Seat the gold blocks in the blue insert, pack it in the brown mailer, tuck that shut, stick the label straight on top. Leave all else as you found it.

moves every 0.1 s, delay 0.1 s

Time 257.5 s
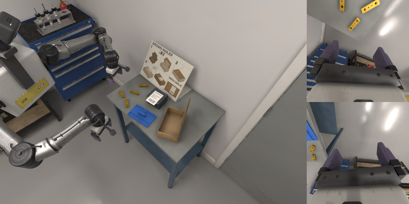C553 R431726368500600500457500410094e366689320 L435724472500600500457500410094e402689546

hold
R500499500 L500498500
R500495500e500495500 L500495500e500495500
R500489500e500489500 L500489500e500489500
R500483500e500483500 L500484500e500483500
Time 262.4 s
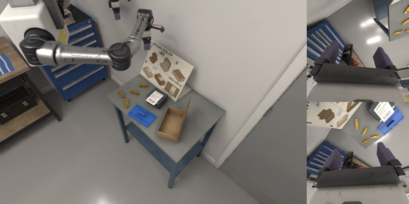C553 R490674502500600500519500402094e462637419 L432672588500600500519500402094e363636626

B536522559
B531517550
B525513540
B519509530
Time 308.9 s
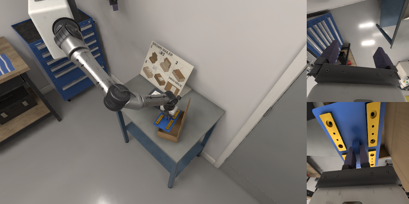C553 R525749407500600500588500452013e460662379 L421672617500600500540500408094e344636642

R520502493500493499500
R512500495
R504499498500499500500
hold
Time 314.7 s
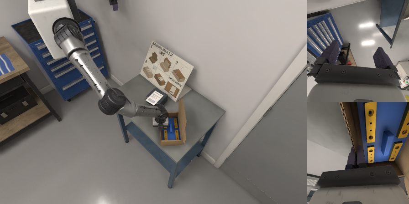C553 R511765395500600500600500507002e454665375 L421672617500600500540500408094e344636642

R495499479500480500500
R494500480500480499500
R492500480500481499500
R490499482500481500500
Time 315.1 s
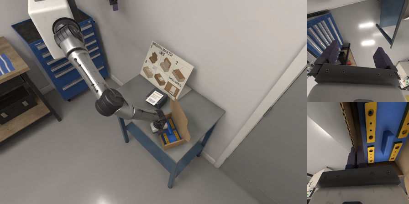C553 R509765386500600500593500536002e452663372 L421672617500600500540500408094e344636642

R488499485500481500500
R484499491500481500500
R479500496500481500500
R472500504500482500500
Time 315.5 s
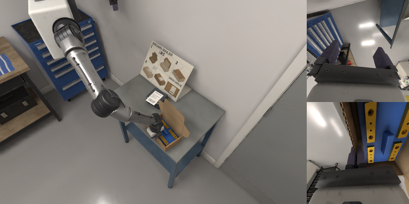C553 R503765381500600500579500561002e449660368 L421672617500600500540500408094e344636642

R467499512500485500500
R464499518500489500500
R465500521500493500500
R466500523500496500500
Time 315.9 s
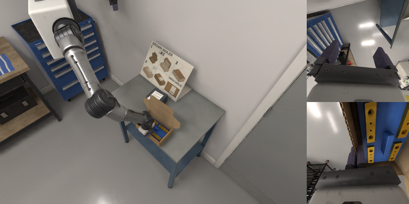C553 R489765386500600500565500576002e445654364 L421672617500600500540500408094e344636642

R466500524500498500500
R466500526
R467500527
R468499527500502500500
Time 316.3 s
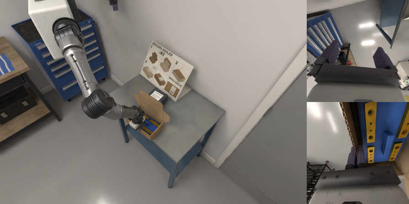C553 R474765396500600500564500577002e443652362 L421672617500600500540500408094e344636642

R469499528500503500500
R470500529500504500500e500506502
R471500531501506500500
R473499532501508500500
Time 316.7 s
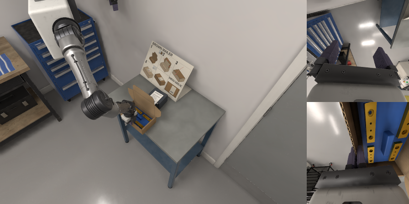C553 R461765408500600499568500574002e442654362 L421672617500600500540500408094e344636642

R473500532500509500500
R475500534500510500500
R476500535500510500500
R478499536500511500500
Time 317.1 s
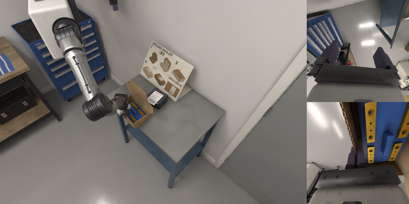C553 R450765422500600500578500563002e441661364 L421672617500600500540500408094e344636642

R480499537500512500500
R483500538501513500500
R485500539501514500500
R487500540500514500500
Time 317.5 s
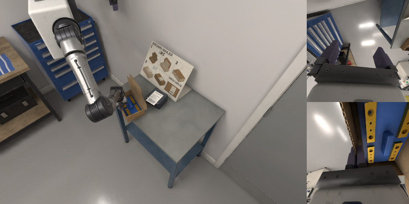C553 R441765438500600500588500547002e439672369 L421672617500600500540500408094e344636642

R489500541500514500500
R493499541500514500500
R496499542500514500500
R500500542500514500500
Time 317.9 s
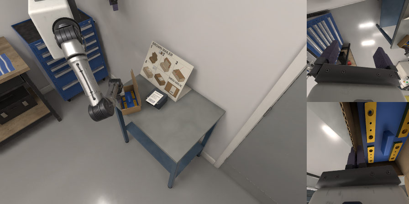C553 R437765455500600499596501527002e436686378 L421672617500600500540500408094e344636642

R502500541500514499500
R503500536500512499500
R504500529500509500500
R503500516500505500500
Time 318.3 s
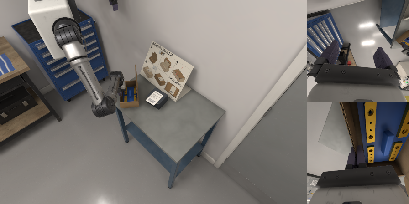C553 R438765472500600500600500508002e434698391 L421672617500600500540500408094e344636642

R501500505
hold
hold
R500500499500500500521
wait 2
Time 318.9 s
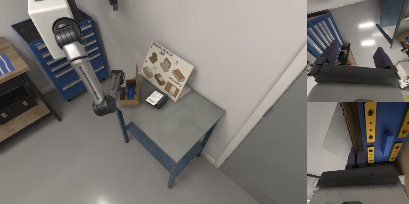C553 R438765474500600500600500505002e434701395 L421672617500600500540500408094e344636642

hold
hold
hold
R500498500
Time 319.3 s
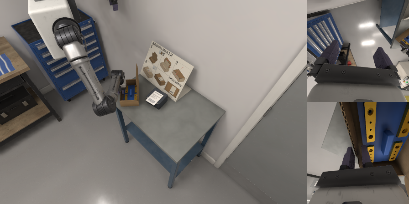C553 R438765474500600500600500505024e434701395 L421672617500600500540500408094e344636642

R500490500
R500480500
R500475500
R501476500
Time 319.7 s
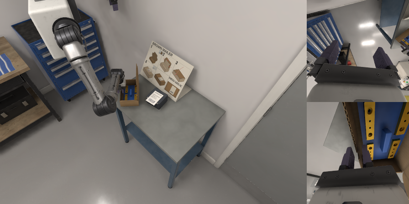C553 R438761474500600500600500505023e435700394 L421672617500600500540500408094e344636642

R500485500
hold
hold
R500500501
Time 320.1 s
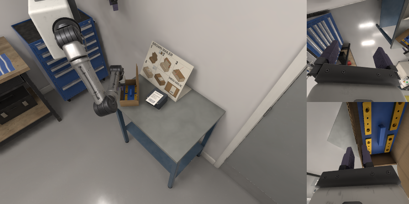C553 R438755474500600500600500505023e436699393 L421672617500600500540500408094e344636642

B499500500
B492497495
B479492487
B465486478
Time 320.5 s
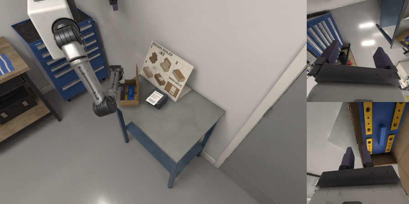C553 R437754473500600500600500504023e435699392 L421671616500600500539500408094e344636641

B454481472
B449478469
B449477468
B455478471
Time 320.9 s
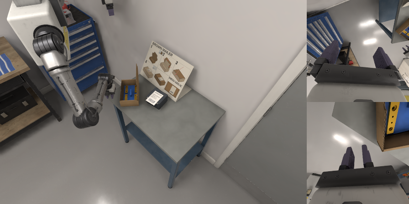C553 R420755451500600500600500496023e414699374 L416672595500600500531500405094e342636629

B465482477
B479489486
B492496495
hold
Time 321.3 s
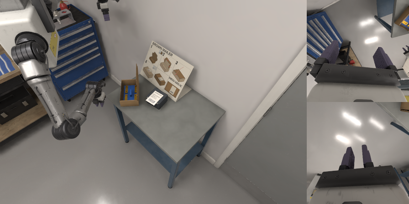C553 R407755436500600500599500490023e394699358 L412672581500600500525500403094e340636617

hold
R500500499
hold
hold
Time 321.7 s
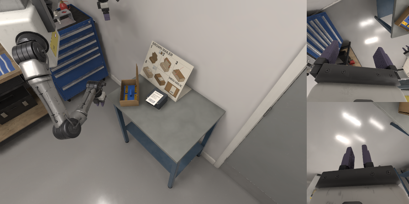C553 R408755437500600500599500490023e394699358 L413672582500600500525500403094e340636617

hold
R506492500503499500503 L504504496499503499460
R514483499507499500500 L509509491498507497460
R524472498511499499500 L515514484496511495460
R530466498514498499500 L517518481495514493500
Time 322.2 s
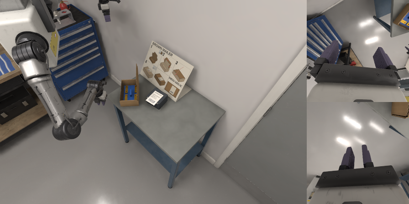C553 R412750437500600506600501491023e395696355 L415674579503600498519497402094e341637617

R535464498516497500500 L519520479494516492500
R539467497517497500500 L520520479494517492460
R544474497518497499500 L520520478495516493460
R547481496518497499500 L519520479495516493460
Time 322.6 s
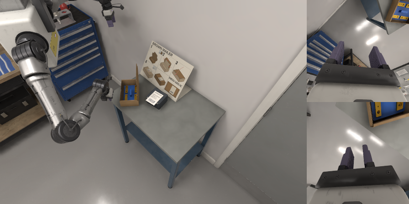C553 R427735436500595530600502495026e401685347 L424682570512599488494488401064e346643616

R550489496517497499500 L519520479494516492467
R552495495517497499500 L520520479494516492500
R552498495516497499500 L519520478495516493500
R552498495516498499500 L519519478495516492500
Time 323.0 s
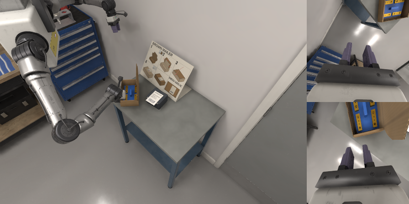C553 R449731435499585553600501500026e405678343 L432691561518596477470483406028e352649613

R550498496516498500500 L519520479494516492500
R546498496515498499500 L519520479494516493500
R534502500511498499500 L519520478495516493500
R521505504507499499500 L519519478495516492500
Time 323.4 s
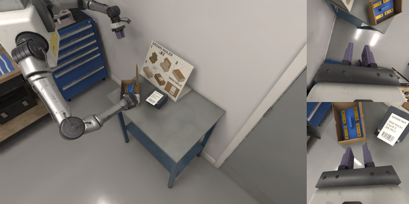C553 R469730433497571570600500504026e409680347 L440700552521591464446480418026e359657609

R508505505 L518519479495516492500
R502502502 L518519479494516492500
R500500499500500500500 L518519478494516492500e517514486
L518519479495516493500
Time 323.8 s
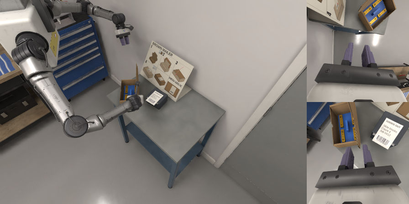C553 R473732434497568573600500505026e411683352 L449708543521585452426481435026e366665604

L518519479495516493500
L518520479494516493500
R500500500 L517520478494517492500
L517519479495516492500
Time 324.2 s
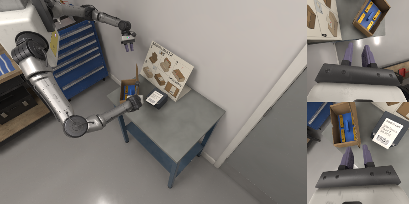C553 R473732434497568573600500505026e411683352 L456717534516579440411485456026e374671596

L518519479495516492500
L518520479495516492500
L517520479495516493500
L516519480495515493500
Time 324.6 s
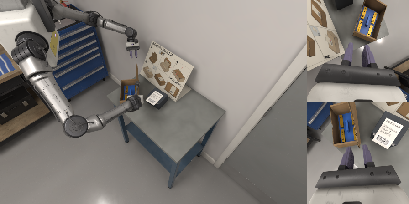C553 R473732434497568573600500505026e411683352 L464725525509572431402494480026e382679586

L512516482496511495500
L508514485498507497500
L503508492
L501503497500501499500
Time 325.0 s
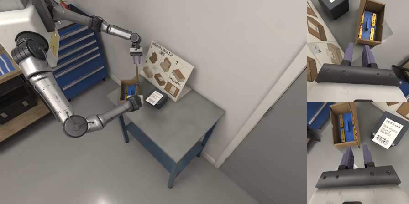C553 R473732434497568573600500505026e411683352 L469732517503568427400499495026e390683575

hold
hold
R500503503500502500500 L500503496500499500500
R499507507500503501500 L500507492500498500500
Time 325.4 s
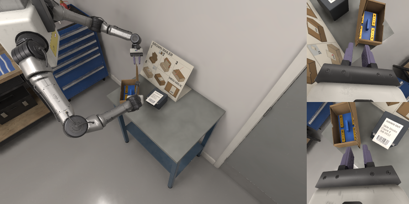C553 R473732434497568573600500504026e411683352 L469732517503568427400500495026e390683574

R498510511500502501500 L500510489
R500511511 L501511489
R501510511 L501510489
R500509510 L500508491
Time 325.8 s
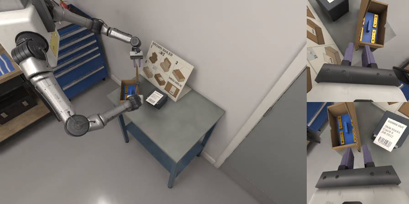C553 R472736439498568573600501502026e411686354 L469736513504568427400500494026e391685571

L500505495
R500502502 L500502498
hold
R500500500500501500473 L500500500500500500474
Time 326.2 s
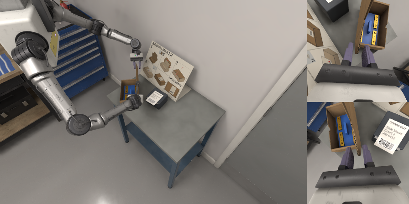C553 R472738441498568573600501502026e412687357 L469738511505568427400500494026e391686569

hold
hold
hold
hold
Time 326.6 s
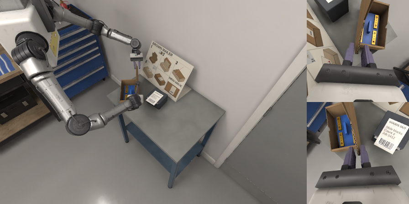C553 R472738441499568573600501501011e412687357 L469738511505568427400500494018e391686569

hold
hold
hold
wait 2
R499500500500504500500 L498500500500496500500
